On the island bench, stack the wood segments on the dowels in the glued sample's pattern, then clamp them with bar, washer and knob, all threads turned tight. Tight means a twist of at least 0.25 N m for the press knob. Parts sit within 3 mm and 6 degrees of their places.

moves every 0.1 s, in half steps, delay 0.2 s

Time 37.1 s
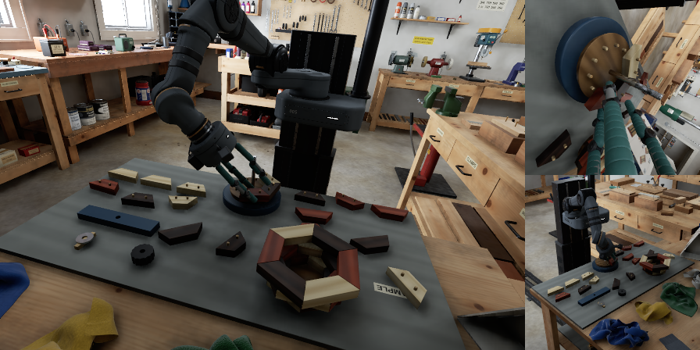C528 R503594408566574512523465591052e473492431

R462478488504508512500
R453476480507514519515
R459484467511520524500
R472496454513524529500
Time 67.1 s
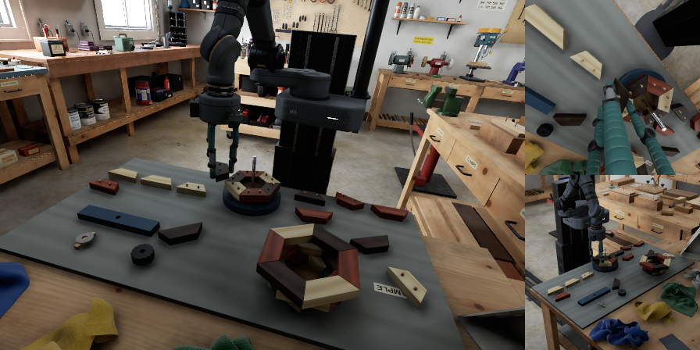C528 R478587419499600500536500593051e491467456

hold
hold
R500500500
hold
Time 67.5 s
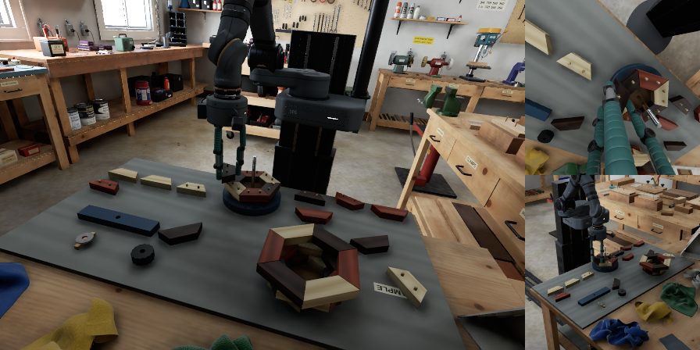C528 R482588420500600500544500590051e492467456

hold
R502502501
R506504501
R509506501
R509508501
R504508500
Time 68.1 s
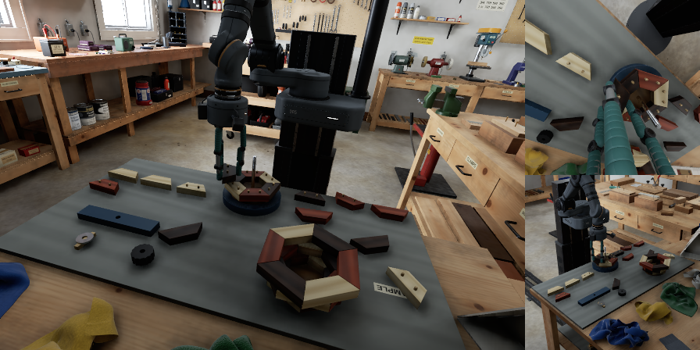C528 R482588420500600500543500590051e492467455

R502508501
R500510500
R500514500
R500516500
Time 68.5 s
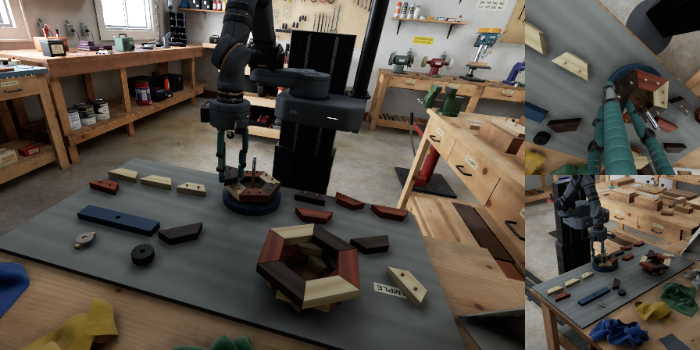C528 R483590420500600500543500590051e493468454

R500518500
R500516500
hold
R500512500501500503500
